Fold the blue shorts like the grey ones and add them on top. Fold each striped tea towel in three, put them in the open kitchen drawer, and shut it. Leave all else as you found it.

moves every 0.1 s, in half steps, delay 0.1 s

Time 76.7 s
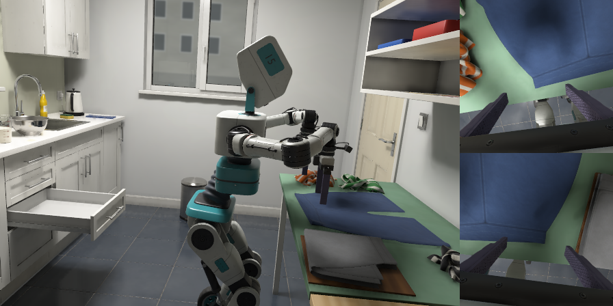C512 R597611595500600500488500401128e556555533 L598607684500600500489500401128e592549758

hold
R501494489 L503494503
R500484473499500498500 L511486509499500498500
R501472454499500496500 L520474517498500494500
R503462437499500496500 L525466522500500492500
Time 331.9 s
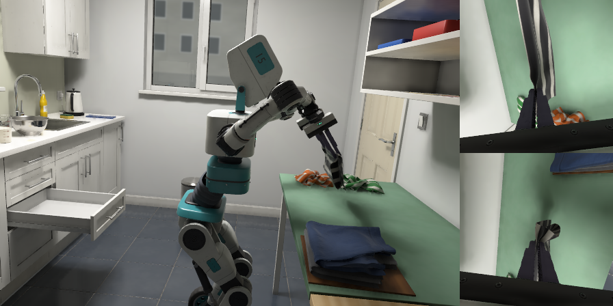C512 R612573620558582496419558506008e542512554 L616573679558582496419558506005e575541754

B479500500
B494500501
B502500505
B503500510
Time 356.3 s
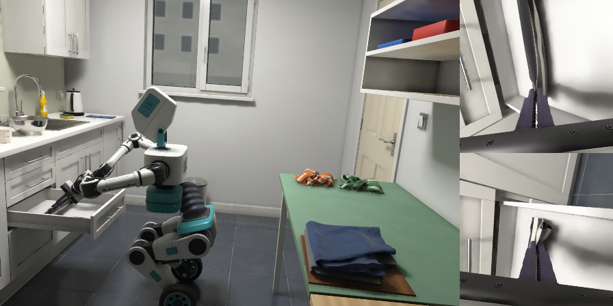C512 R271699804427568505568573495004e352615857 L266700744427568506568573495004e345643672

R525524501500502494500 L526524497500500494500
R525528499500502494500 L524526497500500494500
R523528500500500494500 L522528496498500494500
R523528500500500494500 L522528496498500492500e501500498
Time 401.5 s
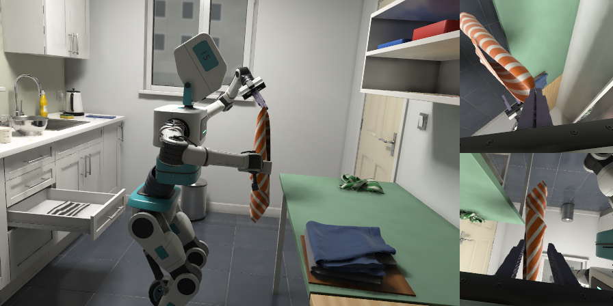C512 R536597634515534593401500516050e458562541 L547536698544561434581442500002e497538800

hold
hold
hold
hold
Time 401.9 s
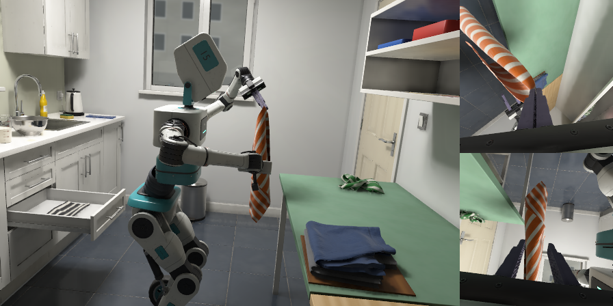C512 R536597634515534593401500516050e458562541 L547536698544561434581442500002e497538800

hold
hold
hold
hold
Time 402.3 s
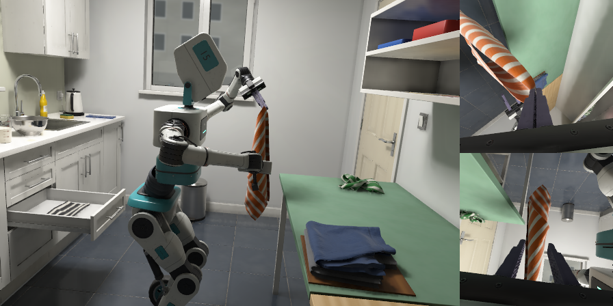C512 R536597634515534593401500516050e458562541 L547536698544561434581442500002e497538800

hold
hold
hold
hold
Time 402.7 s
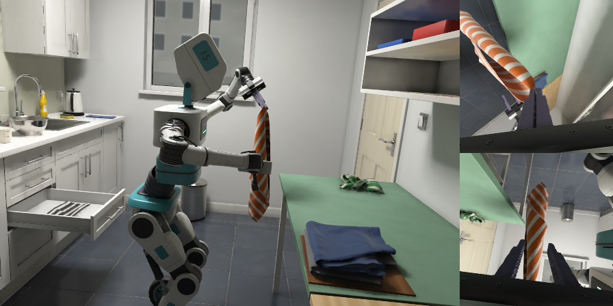C512 R536597634515534593401500516050e458562541 L547536698544561434581442500002e497538800

hold
hold
hold
hold
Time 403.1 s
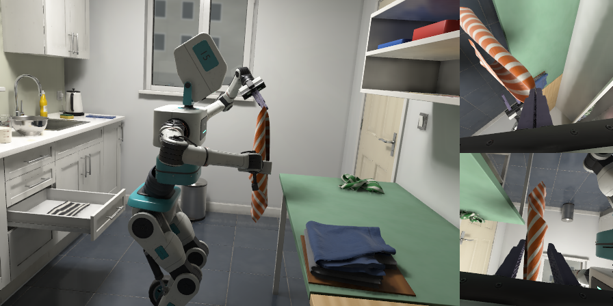C512 R536597634515534593401500516050e458562541 L547536698544561434581442500002e497538800

hold
hold
hold
hold
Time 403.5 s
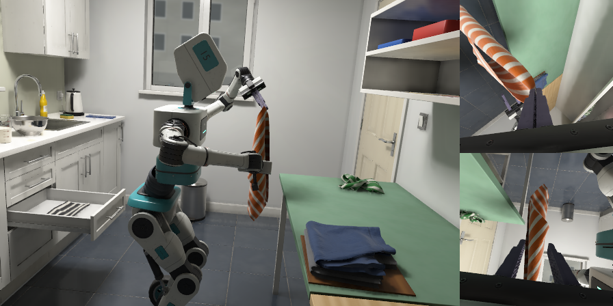C512 R536597634515534593401500516050e458562541 L547536698544561434581442500002e497538800

hold
hold
hold
hold
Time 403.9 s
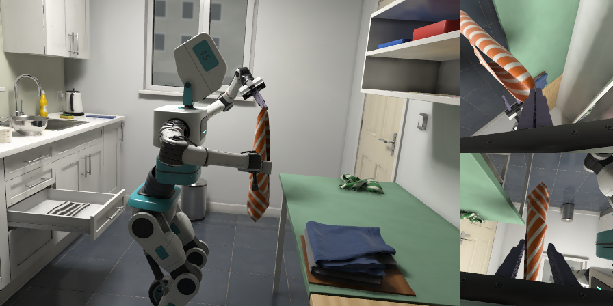C512 R536597634515534593401500516050e458562541 L547536698544561434581442500002e497538800

hold
hold
hold
hold
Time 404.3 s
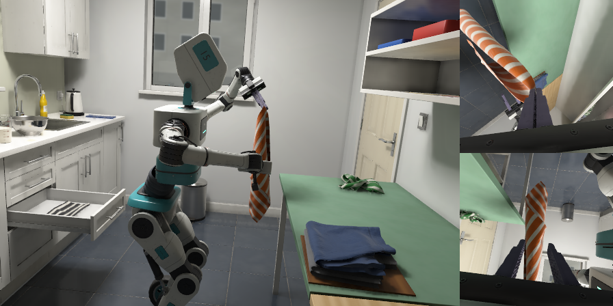C512 R536597634515534593401500516050e458562541 L547536698544561434581442500002e497538800

hold
hold
hold
hold
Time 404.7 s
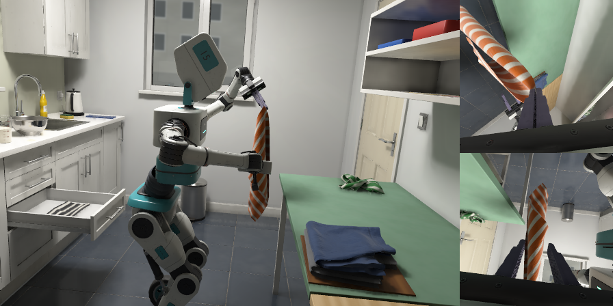C512 R536597634515534593401500516050e458562541 L547536698544561434581442500002e497538800

hold
hold
hold
hold
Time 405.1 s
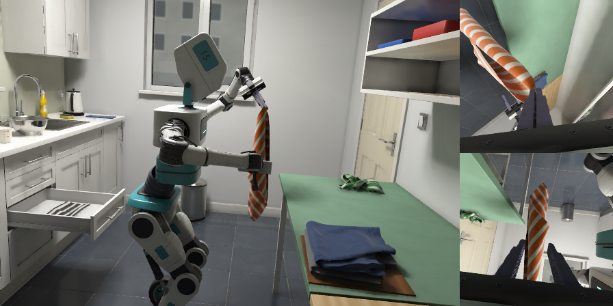C512 R536597634515534593401500516050e458562541 L547536698544561434581442500002e497538800

hold
hold
hold
hold
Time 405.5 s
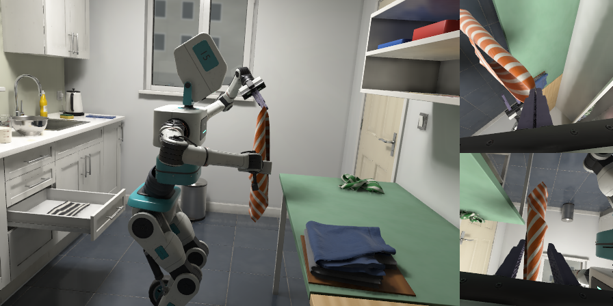C512 R536597634515534593401500516050e458562541 L547536698544561434581442500002e497538800

hold
hold
hold
hold
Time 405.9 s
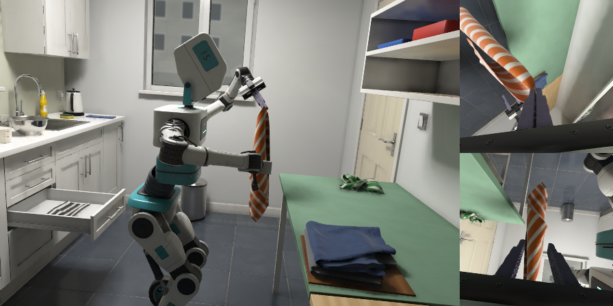C512 R536597634515534593401500516050e458562541 L547536698544561434581442500002e497538800

hold
hold
hold
hold
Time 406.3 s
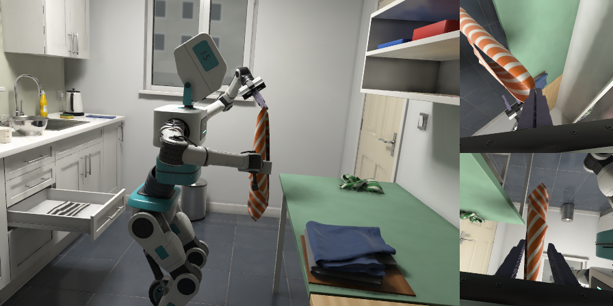C512 R536597634515534593401500516050e458562541 L547536698544561434581442500002e497538800

hold
hold
hold
hold
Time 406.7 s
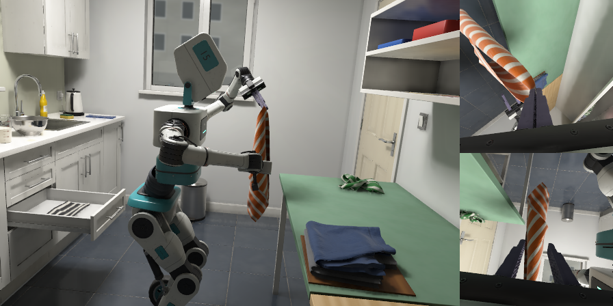C512 R536597634515534593401500516050e458562541 L547536698544561434581442500002e497538800

hold
hold
hold
hold
